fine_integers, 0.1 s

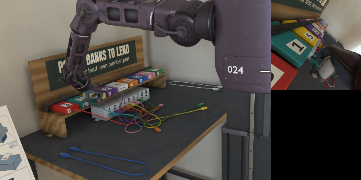R -28 -653 935, -5 -9 -99, -100 2 5, 2, tips 16 28 90, 17 47 91, 5 38 52, -9 36 47, -18 35 43. Base. Camera 755 170 1322, -76 -58 -29, -59 80 -9
-2756,-65350,93505,21309,-21650,420,206,1612,2810,9007,1719,4723,9080,548,3830,5239,-875,3603,4723,-1821,3466,4315,0,0,0

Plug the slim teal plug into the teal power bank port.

-2760,-65794,93428,21307,-21650,434,0,1711,3697,8566,1710,3927,8625,550,3789,5282,-906,3549,4681,-1769,3427,4335,-4,-2,0
